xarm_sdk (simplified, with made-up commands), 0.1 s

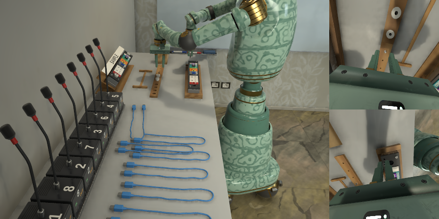R 378 -121 898, 0 0 -100, -99 -16 0, 8. L 529 36 867, -1 1 -100, 99 16 -1, 27. Base. Camera 124 1687 1474, 19 -86 -47, -97 -23 1
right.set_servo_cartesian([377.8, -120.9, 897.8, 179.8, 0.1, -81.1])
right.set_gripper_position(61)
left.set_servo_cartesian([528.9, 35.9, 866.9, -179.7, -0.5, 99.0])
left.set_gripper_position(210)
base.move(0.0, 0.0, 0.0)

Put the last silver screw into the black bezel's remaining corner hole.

right.set_servo_cartesian([377.6, -120.5, 897.9, 179.8, 0.1, -81.1])
right.set_gripper_position(0)
left.set_servo_cartesian([536.4, 30.2, 861.3, -180.3, -0.1, 99.1])
base.move(0.1, 0.1, 0.0)
